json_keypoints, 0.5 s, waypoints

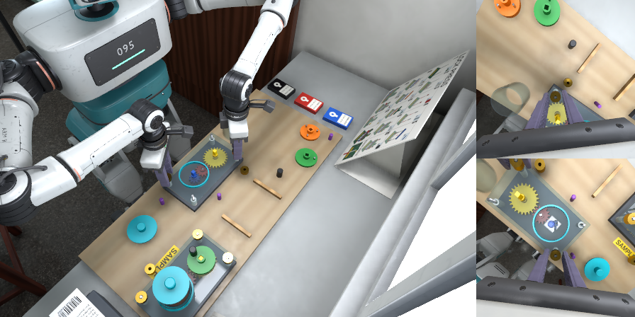R 324 -85 75, 1 0 -100, 61 -79 0, 33. L 407 118 75, 0 0 -100, 75 -66 0, 33. Base. Camera 820 -324 909, -38 42 -82, 73 68 0
{"right": {"points": [323.0, -85.4, 195.0, 307.2, -64.0, 75.0, 340.0, -106.1, 75.0]}, "left": {"points": [407.1, 118.6, 195.4, 427.4, 101.0, 75.4, 387.5, 135.9, 75.3]}, "base": [0.0, 0.0, 0.000]}

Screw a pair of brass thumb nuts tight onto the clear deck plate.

{"right": {"points": [323.4, -85.7, 194.0, 308.4, -78.2, 74.0, 338.9, -91.9, 74.0]}, "left": {"points": [407.2, 118.6, 194.3, 423.6, 114.9, 74.3, 391.4, 122.1, 74.2]}, "base": [-0.1, 0.0, 0.000]}
